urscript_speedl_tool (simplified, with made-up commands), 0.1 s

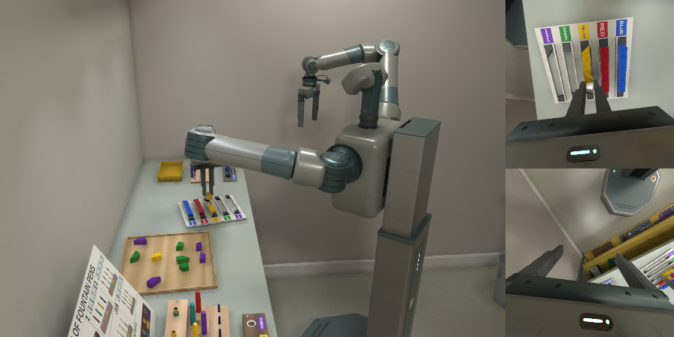R 259 583 2022, 0 100 0, -56 0 -83, 128. L -187 809 1716, 0 100 -1, -94 0 -35, 19. Base. Camera 886, 0 38 93, 100 0 0

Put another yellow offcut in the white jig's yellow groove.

right: speedl(in_tool([0.000, 0.000, 0.000, 0.00, 0.00, 0.00]), a=5)
right: rq_move(0)
left: speedl(in_tool([-0.006, 0.000, 0.026, 0.00, 0.00, 0.02]), a=5)
left: rq_move(255)
set_base([0.000, 0.000, 0.00])
